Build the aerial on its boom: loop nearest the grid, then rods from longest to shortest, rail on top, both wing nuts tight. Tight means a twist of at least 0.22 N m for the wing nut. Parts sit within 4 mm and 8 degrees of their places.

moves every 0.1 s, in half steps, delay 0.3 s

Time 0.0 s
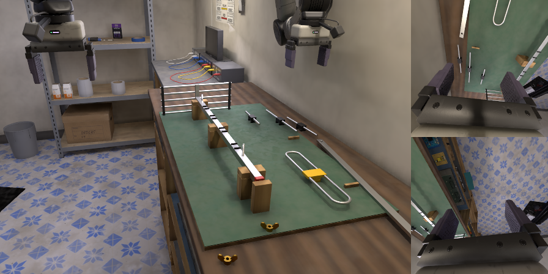C525 R427542411500600500403500478094e365484464 L573550482500600500402500478094e578531558

hold
R502500500
R508502503503502496500
R517504510503506490500
R526506518506510485500e498496500
R537508523511514481500e499494496
R548508529514520476500e501496496
R559506537518526470500e500496498
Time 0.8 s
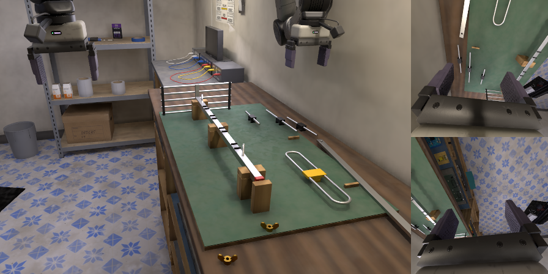C525 R429542413505600502402505480094e365485464 L573550482500600500402500478094e578531558

R566504546525532465500e498494498
R572500549532538462500e498494498
R576494549538544461500e498496498
R578484549544552462500e498494498
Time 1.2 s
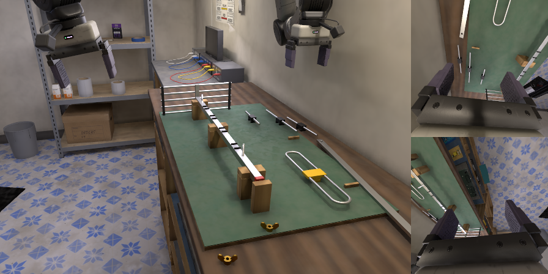C525 R440544420524597511403524498094e365484463 L573550482500600500402500478094e578531558

R576478547552560463500e498494498
R573472543560566464500e496492499
R568470532568572465500e496490497
R560470521575576470500e496492499
